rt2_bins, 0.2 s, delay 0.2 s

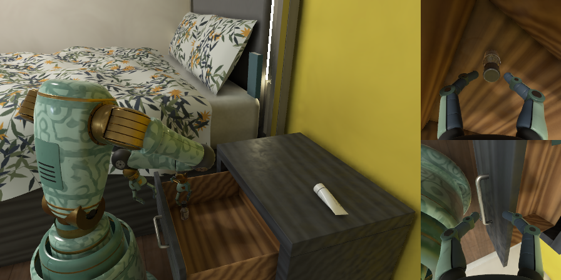R 209 -94 568, 21 -33 -92, 65 -66 38, 29, tips 0 -20 97, 0 20 96. L 386 -118 442, 0 0 -100, 96 -28 0, 32, tips 0 22 95, 0 -21 96. Camera -406 -654 1180, 80 42 -44, 46 -89 0

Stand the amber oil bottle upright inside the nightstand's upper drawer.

0 128 128 128 128 128 128 167 128 128 128 128 128 128 127 128 164 128 128 128 75 128 128 128 128 128 128
